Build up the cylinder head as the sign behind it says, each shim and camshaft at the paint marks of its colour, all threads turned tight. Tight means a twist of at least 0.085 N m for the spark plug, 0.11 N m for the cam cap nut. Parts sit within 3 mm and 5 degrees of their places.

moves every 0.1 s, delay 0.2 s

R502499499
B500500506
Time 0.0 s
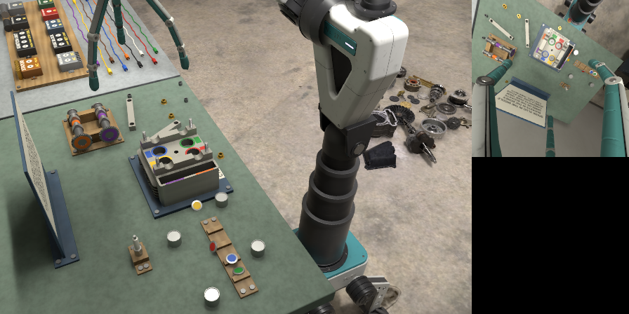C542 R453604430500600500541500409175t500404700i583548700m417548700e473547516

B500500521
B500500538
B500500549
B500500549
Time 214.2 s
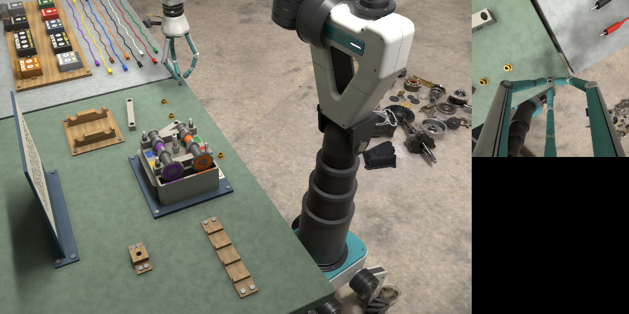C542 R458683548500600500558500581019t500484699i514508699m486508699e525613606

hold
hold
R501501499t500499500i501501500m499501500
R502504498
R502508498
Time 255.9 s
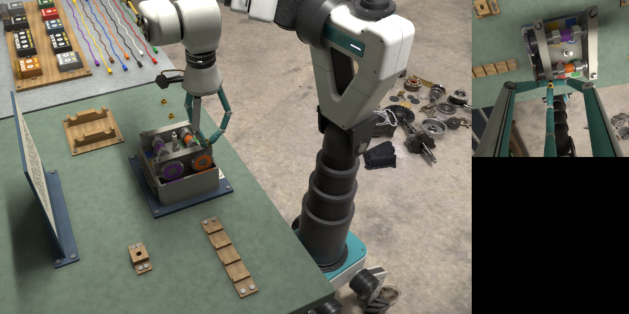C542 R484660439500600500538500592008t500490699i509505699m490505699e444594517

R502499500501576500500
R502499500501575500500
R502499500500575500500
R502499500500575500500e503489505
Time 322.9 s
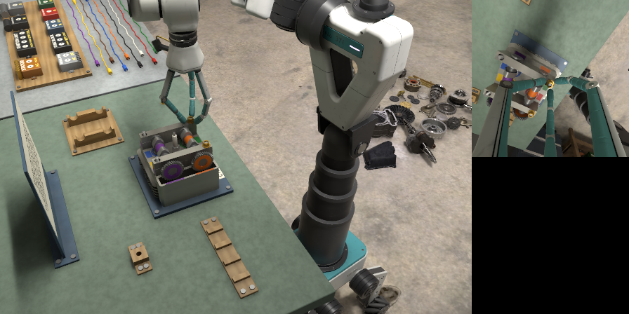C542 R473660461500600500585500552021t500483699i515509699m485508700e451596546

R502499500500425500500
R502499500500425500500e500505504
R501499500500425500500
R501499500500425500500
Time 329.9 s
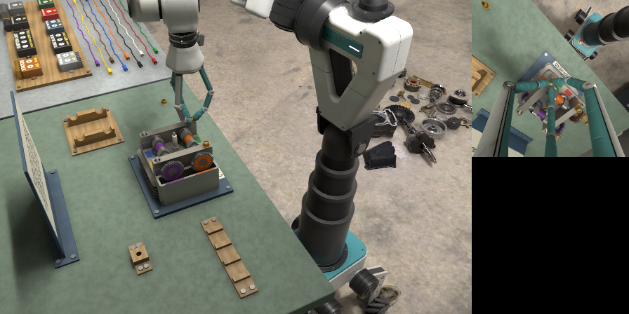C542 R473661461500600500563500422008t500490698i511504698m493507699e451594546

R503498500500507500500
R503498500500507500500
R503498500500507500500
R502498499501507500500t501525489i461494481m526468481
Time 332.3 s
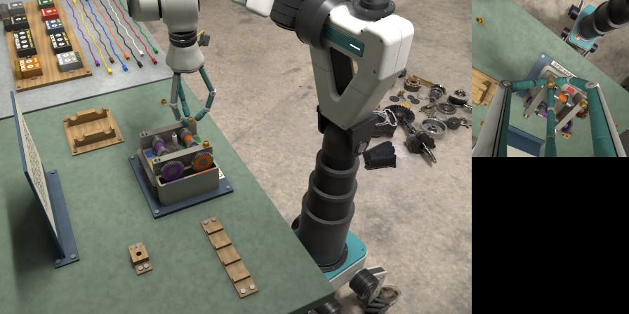C542 R473660462500600500550500413021t500483699i515508699m486509699e451593546

R483489542500467500500
R480503549500455500500
R479513550500447500500
R480518549500443501500
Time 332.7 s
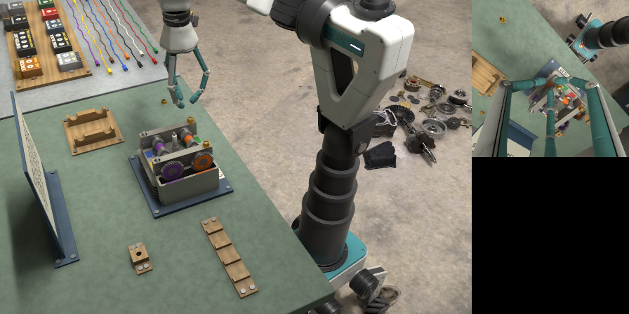C542 R469653472500600500569499428022t500483700i515509699m485509699e455594556

R481520548500442501500
R481521548500441501500
R480521548501441501500
R480521548501441501500
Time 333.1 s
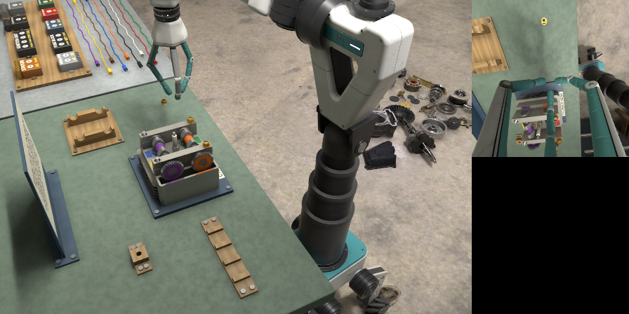C542 R462660488501600499599499485022t500482700i515509699m484509699e466603573

R480522547501441501500e542518535
R481523547500441501500
R481525546500441501500
R482528544500441501500
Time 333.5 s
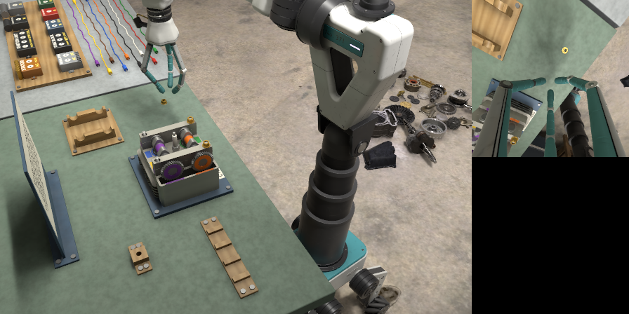C542 R454668505501600500586500551022t500482700i515509699m484509699e480609586

R485531538500449501500
R490533528500463501500
R494528517501478501500
R498516508501489501500
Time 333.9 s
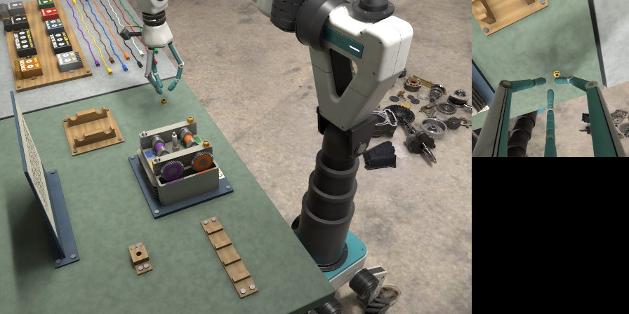C542 R448678519500600499539500592022t500482700i515509699m484509699e493612595

R500506502
R501500500500499500500
hold
hold
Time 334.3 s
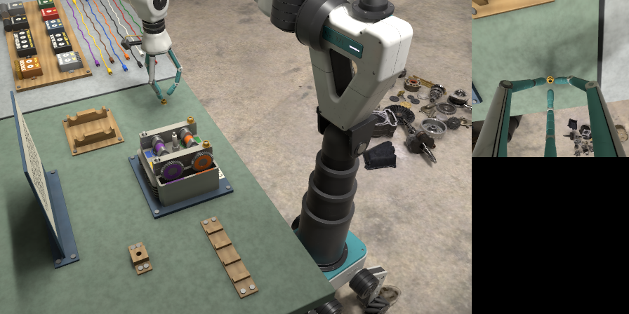C542 R447684523500600500526500597022t500482700i515509699m484509699e496613596

R502501499500498500500
R502504499500497500500
R502508499
R502512499
R501513499
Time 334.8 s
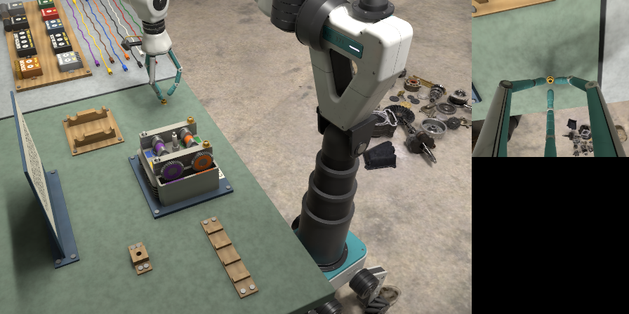C542 R447684523500600500525500597022t500482700i515509699m484509699e496613596

R501513500
R501508500500500501500
hold
hold
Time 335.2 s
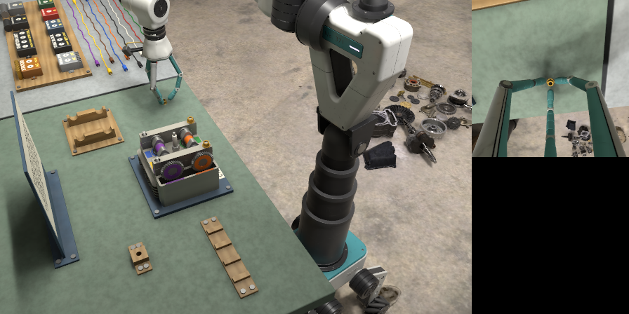C542 R447688523500600500523500597022t500482700i515509699m484509699e496612596

hold
Rt500503500i498499500m502499500
Rt500505500i496498500m504497500
R502499499t500505500i496498500
Rt500505500i496498500m504497500
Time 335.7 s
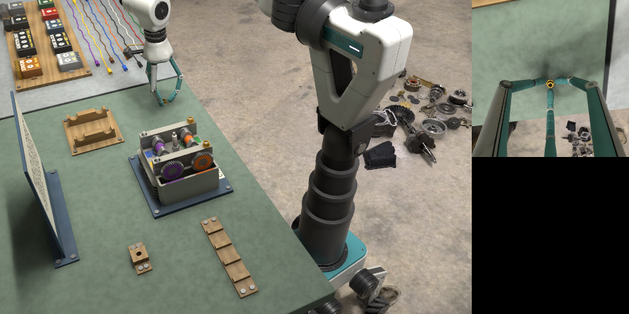C542 R447690523500600500523500597022t500483700i515508699m485509699e496612596

Rt500505500i496498500m504498500
Rt500501500i496497500m504498500
Rt500503498i496497498m504498498
R501499500t500507497i491494496m509495496
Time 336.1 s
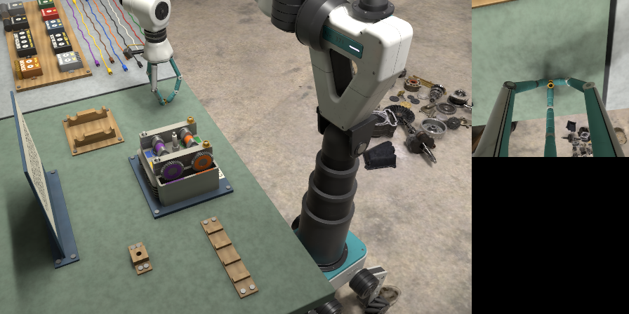C542 R447690522500600500523500597012t500489700i511507700m489506700e496612596

Rt500512496i486493494m513492494
Rt500511496
R501497499i486492494
R501486495m513492495
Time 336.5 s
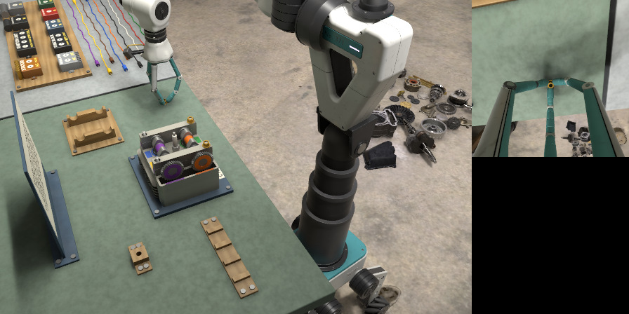C542 R447690523500600500523500597009t500490699i510506699m490506699e496612596

R501474488500496500500t500509497
R502467476500480500500
R502466466500462500500
R501468458501448500500
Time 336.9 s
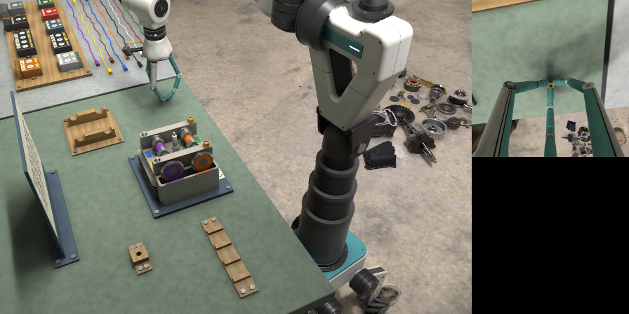C542 R447687521500600500522500597009t500490699i510506699m490506699e495612596

R501470454501443500500
R502473452500441500500
R502475451500441499500
R502477450500441499500
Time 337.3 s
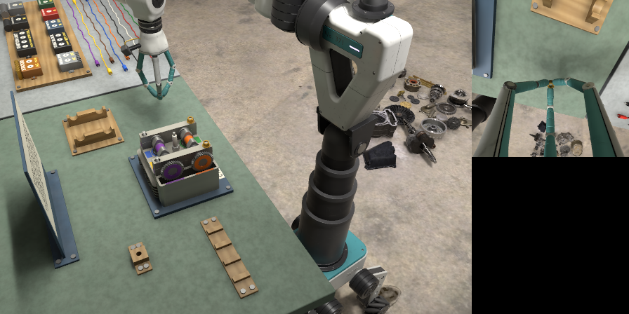C542 R447676509499600501471499596009t500490699i510506699m490506699e483611589

R502477450500441500500e462491463
R501477449500441500500e465489461
R502477450500441500500e468486461
R502477450500441500500
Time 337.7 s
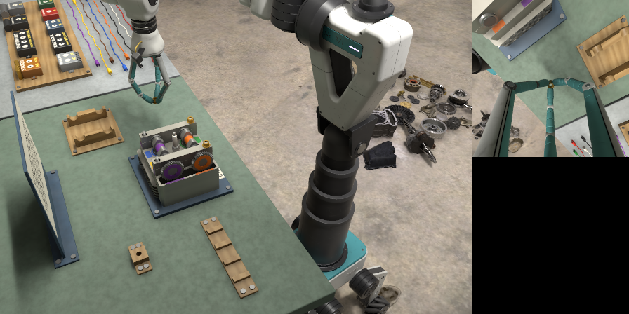C542 R447668492500600500416500555009t500490699i510506699m490506699e469609576

R502478450499441500500
R502477450499441500500
R502478450499441500500
R502479450500441500500i487491494m514493494e479489452
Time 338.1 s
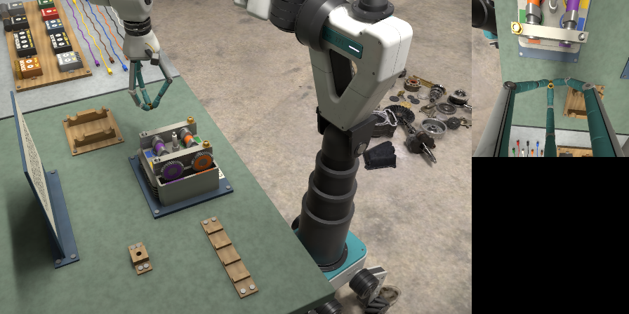C542 R447662477500600501400500497009t500490699i510506699m490506699e457604561

R502482450500443500500e482491453
R502491456500452500500e486494459
R502500465499465500500e491498471
R502504479499480501500e495502483
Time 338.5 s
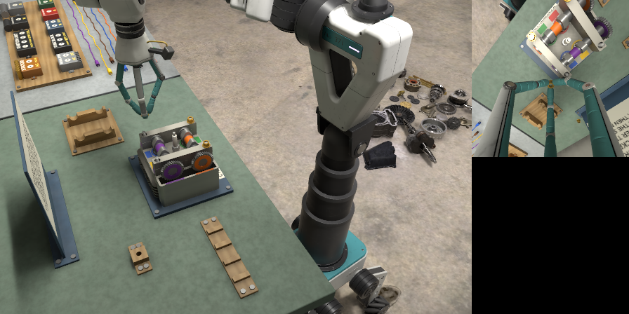C542 R447655460500600500425500434009t500490699i510506699m490506699e449600544

Re498502494
hold
hold
R501499500500500500500i486492494m513491495
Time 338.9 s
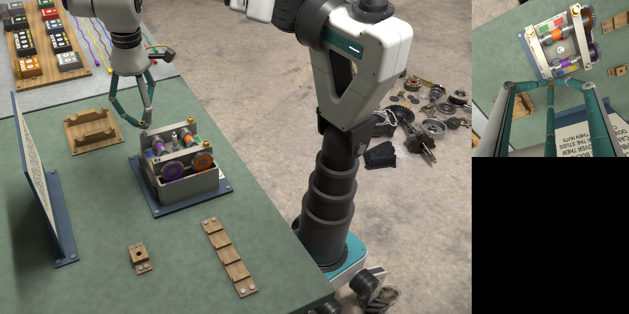C542 R447655449500600500456500410009t500490699i510506699m490506699e446600535

hold
hold
R502501500
R503504501
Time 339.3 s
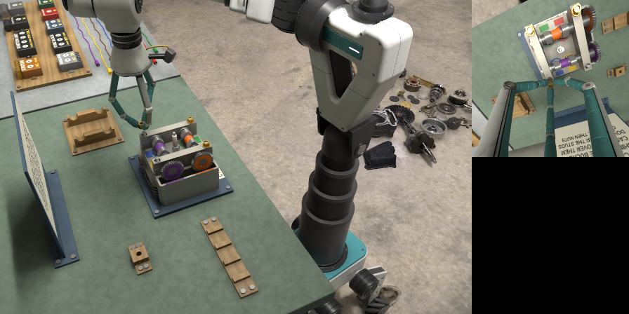C542 R446655449500600500457500410009t500490699i510506699m490506699e446600535

R503507501
R502510501
R502510500
R502509500
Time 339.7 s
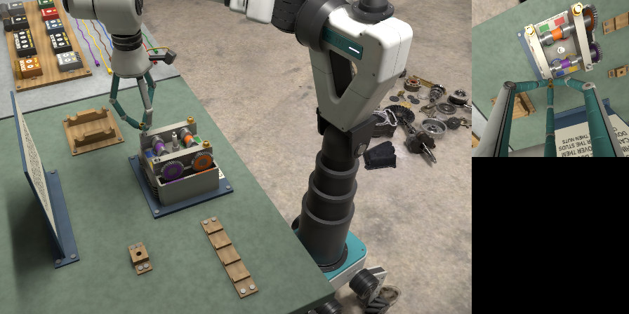C542 R447656449500600500457500410009t500490699i510506699m490506699e446601536

R502506500
hold
hold
R501500499500524500500t500511497i483490493m517490493
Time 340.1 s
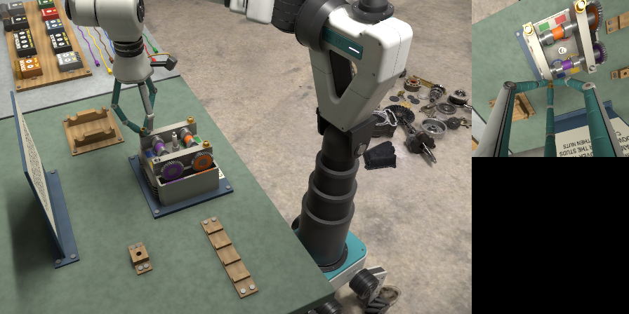C542 R447660449500600500457500410009t500490699i510506699m490506699e446602536

R501499499500549500500t500517493i476486488m524486488e501497502
R501499499500568500500t500518493i475486488m525485488
R501499499500574500500t500519493
R501499499500576500500i474487488
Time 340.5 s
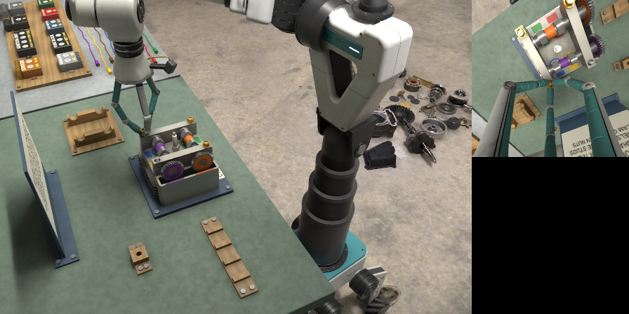C542 R447660449500600500438500422008t500490699i510505699m491506699e446602536

R501499500500576500500e501498502
R501499500500576500500
R501499500500576500500
R501499500500576500500
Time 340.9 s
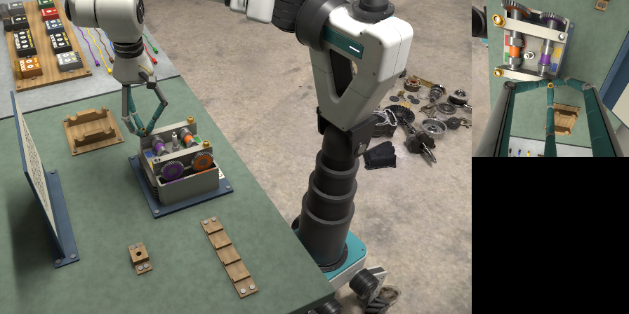C542 R447660449500600500400500498008t500490699i510505699m491505699e446601536

R501499500500577500500
R501499500500577500500
R501499500500576500500e502492504
R501499500500576500500
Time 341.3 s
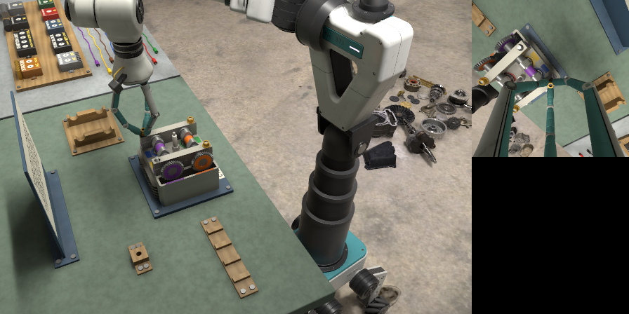C542 R447660449500600500435500576008t500490699i510505699m491505699e447601536

R502499500500576500500
R502499501500576500500
R502499500501576500500
R502499500501577500500
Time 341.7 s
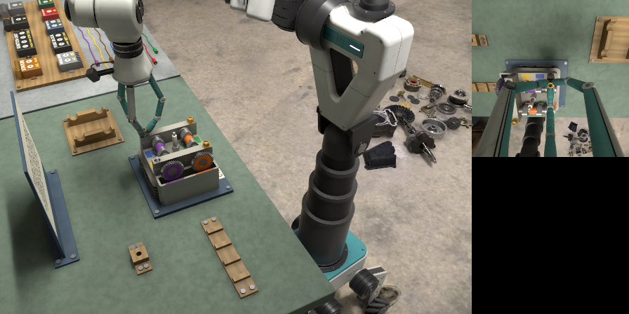C542 R447660449500600499519500598008t500490699i509505699m491505699e447598537

R502499500501577500500
R502499500500576500500
R502499500500576500500
R502499500500576500500
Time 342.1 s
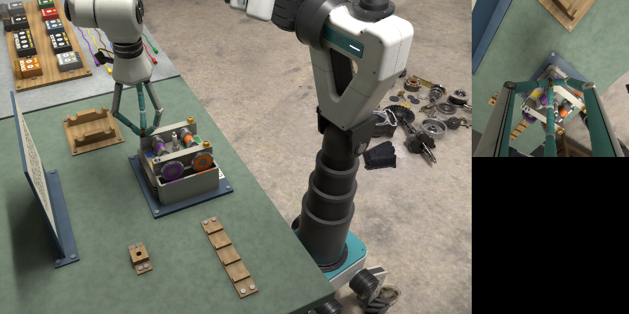C542 R447660449500600500588500547008t500490699i509505699m491505699e447598537

R502499500500576500500
R502499500500576500500
R502499500500576500500
R502499500500577500500
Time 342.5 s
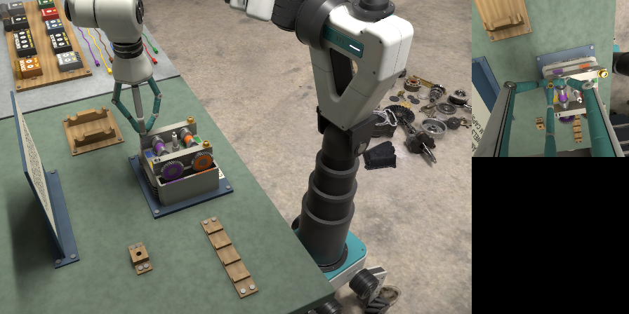C542 R447660449500600500592500461008t500490699i509505699m491505699e447598537

R502499499500573500500m524484488
R502499499500552500500
hold
R501499499500510500500e505483505
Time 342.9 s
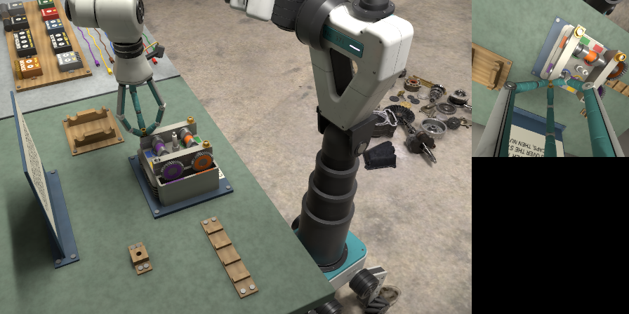C542 R447660449500600500528500404008t500490699i509505699m490505699e447598537

hold
hold
hold
hold
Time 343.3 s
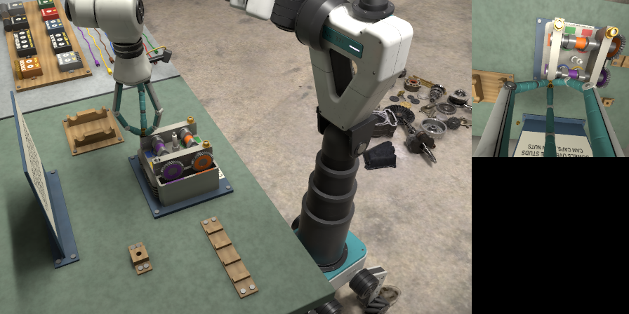C542 R447660449500600500504500400008t500490699i509505699m490505699e448594537

hold
R502499500500497500500t500510497i487493495m513493495
R502498500500491500500t500501500i500500501m501500500
R502498500500470500500t500499500i501500500m499500500
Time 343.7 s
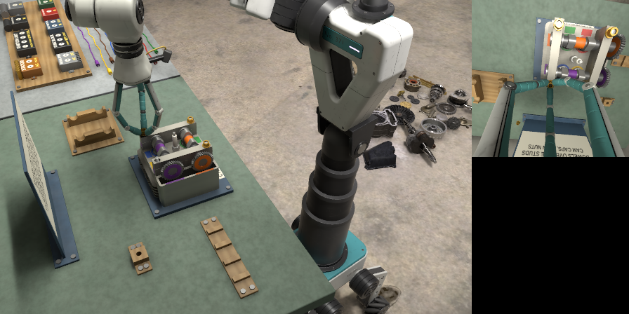C542 R447660449500600500504500400008t500490699i509505699m490505699e448593537

R501499499500449500500t500498500i501501500m499501500
R501499499500434501500t500498499i502500499m499501499
R501499499500427501500t500498499i502501499m499502499e500504503
R502499500500425500500t500497499i503501499m497502499
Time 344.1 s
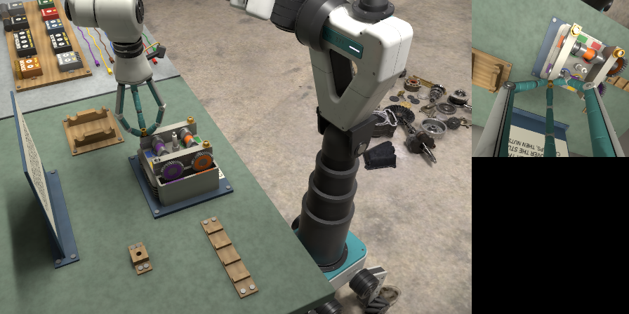C542 R447660449500600500542500409013t500487700i511507700m488505699e448594537

R502498500500425500500t500498500i502501500m498501500
R502498500500425500500t500498501m499501501
R502499500500424500500t500499501i501500501m500501501e500504501
R502499500500424501500
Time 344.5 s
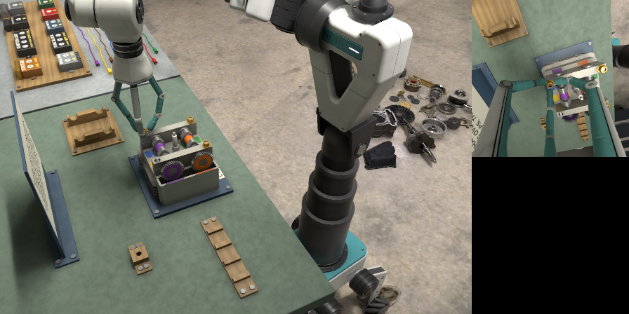C542 R447660449500600500596500473019t500484699i514508699m485507698e448595537

R501499500500424501500t500499500
R501499500500424500500
R501499499500425500500
R502499499500425500500e500504503
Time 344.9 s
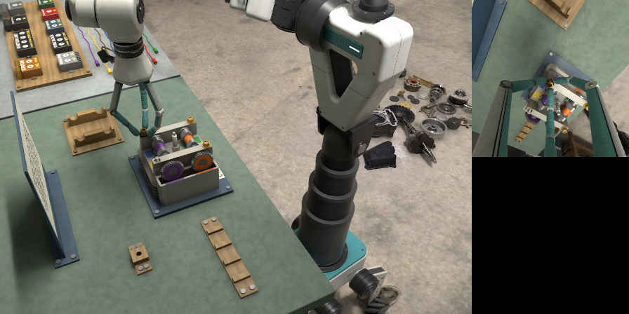C542 R447660449500600500582500558021t500483699i515508700m485508699e447597537

R502499500500425500500
R502498500500424500500
R501498500500424500500
R501499499500424500500e500503502
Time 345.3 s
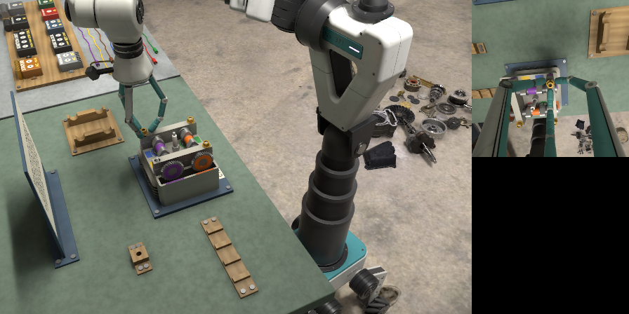C542 R447660449500600500507500600021t500483699i515508700m485508699e447598537

R502499499500424500500
R502499499500425500500
R502499500500425500500
R501499500500425500500
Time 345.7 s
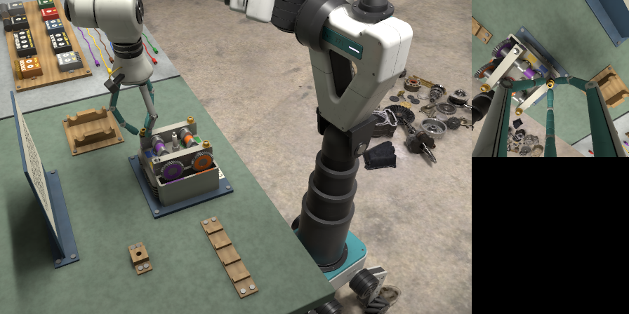C542 R447660449500600500427500569021t500483699i515508700m485508699e447599536

R501499500500424500500e500505504
R502499500500424500500
R502499500500428500500
R501498500500449500500e501501503
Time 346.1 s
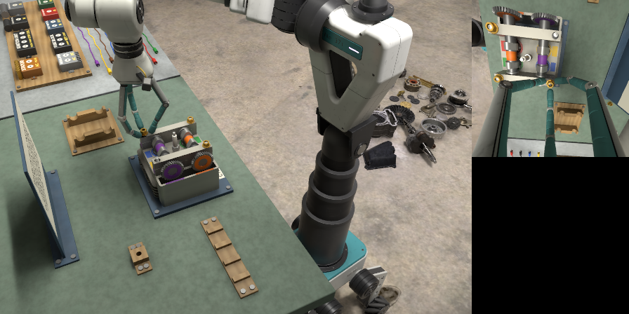C542 R447660449500600500401500487021t500483699i515508700m485508699e446601536

R501498500500473500500
R502499499500490500500
R502500499
hold
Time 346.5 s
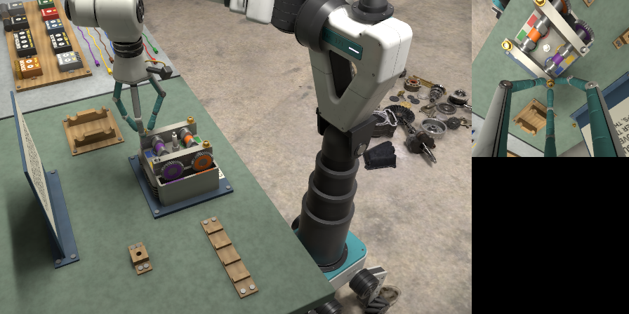C542 R447659449500600500422500437021t500483699i515508700m485508699e446601536

hold
R502498500500502500500t500505500i495497500m504498500
R502498500500505500500
R501499500500507500500t500505500m504498500
R501499500500512500500t500505500i495497500m504498500
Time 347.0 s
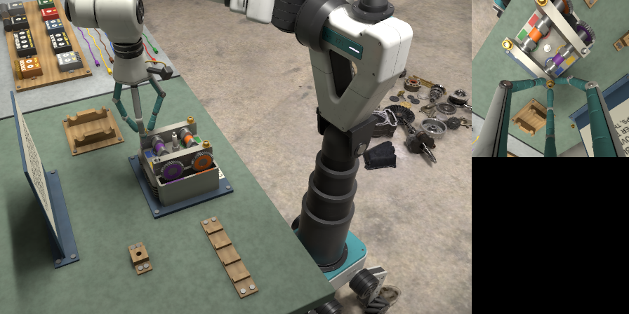C542 R447660449500600500423500436019t500484699i514508700m486508699e446601536

R501499500500530500500t500505500i499500500m504498500
R502499500500551500500t500503499i495497498m504498499
R501499499500566500500t500510495i485492493m513492494
R501499499500572501500t500517492i475487488m521486489e501497502
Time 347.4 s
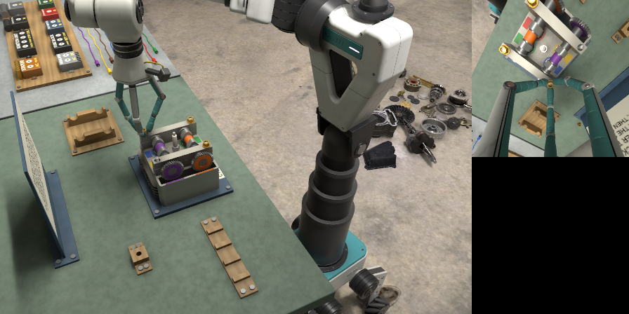C542 R447660449500600500414500450011t500488700i511506700m490507700e446601536

R501499499500574501500t500514494i480491491m516488492
R502498500500575500500t500516494i478490491m518487491
R502498500500575500500t500518493i476489489m521486489
R501498500500575500500t500519492i473487488m523484488
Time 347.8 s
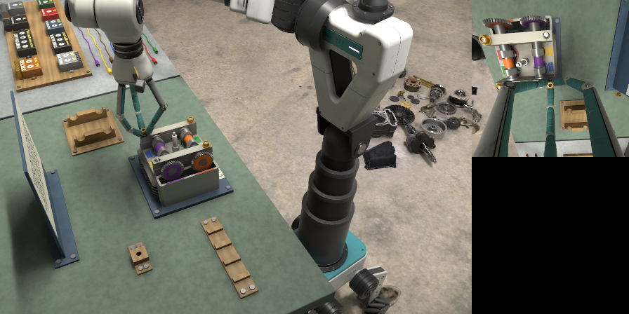C542 R447660449500600500404500526008t500489699i510504699m491506699e446601536

R502498500500575500500
R502498500500575500500e502492504
R501498500500575500500
R501498500500575500500
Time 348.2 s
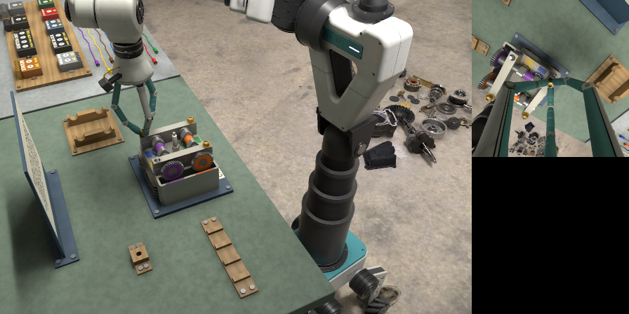C542 R447660449500600500459500591008t500490698i510505699m491506699e447600536

R502499500500575500500t500517494i476489490m521485490
R502498500500575500500t500515495i479490491m518487491
R502498500500575500500t500514495i480491492m517487492
R502498500500575500500t500516494i477490490m520486490
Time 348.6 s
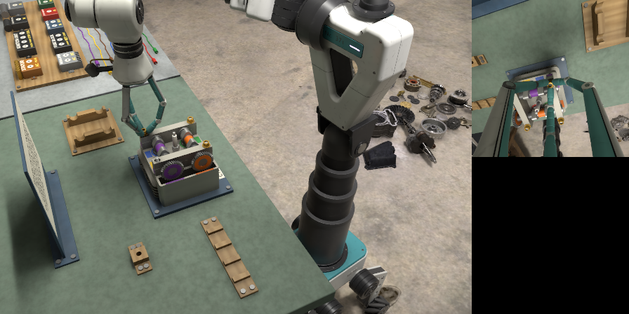C542 R447660449500600500544500590008t500490698i509505699m491506699e447598537

R501499499500575500500t500519493i475488489m522485489
R501499499501575500500i474488488m524484488
R502498499501575500500i474487488
R502498500500575500500
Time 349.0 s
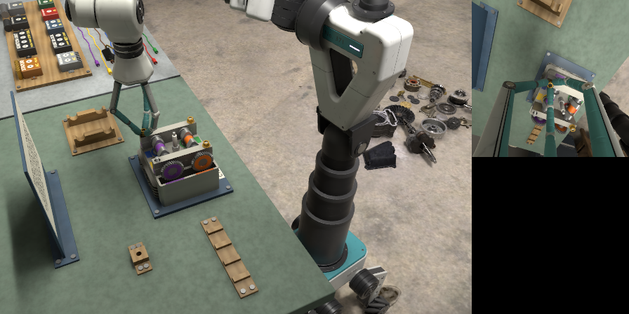C542 R447660449500600500594500535008t500489699i509505699m491505699e447598537

R502498500500575500500
R501498500500575500500
R501499500500575500500
R502498500500571500500
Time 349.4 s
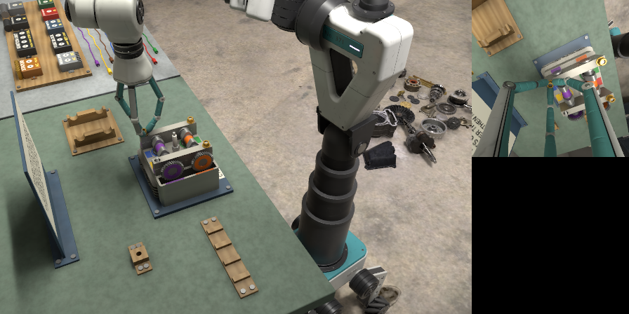C542 R447660449500600500581500441008t500490699i509505699m491505699e447598537

R502498500500551500500
Rt500516494i478489490m520486490
Rt500513496i482491493m516488492
hold
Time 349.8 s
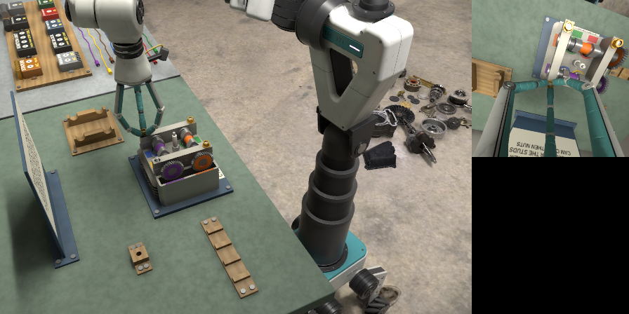C542 R447660449500600500520500402008t500490699i509505699m491505699e447598537

hold
Rt500513495
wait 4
R502498500500498501500t500507498i491495497m509494497
R502498500500491501500t500501500i500500501m500500501
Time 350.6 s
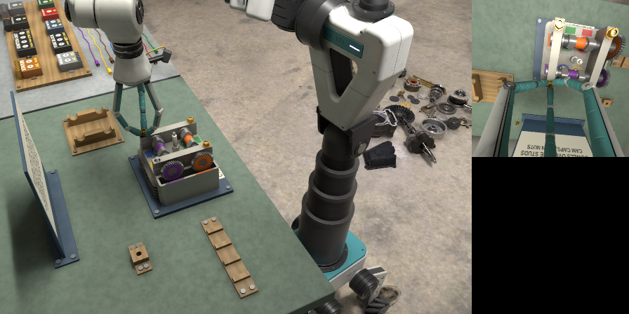C542 R447660449500600500505500400008t500489699i509505699m490505699e447598537

R502498500500470500500t500499500i501500500m499500500
R501498500500448500500t500498499i501501499m499501499
R501499499500433500500t500498500i502501499m499501499
R501499500500427500500t500498500i502501500m499502500e500503501
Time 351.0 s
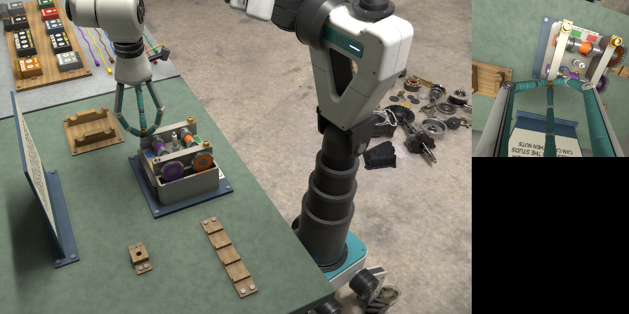C542 R447660449500600500525500403012t500488699i511506700m488506700e447598537

R502499500500424501500t500497500i503501500m498502500
R502498500500423501500
R502499499500423501500i502501500
R501499499500423500500
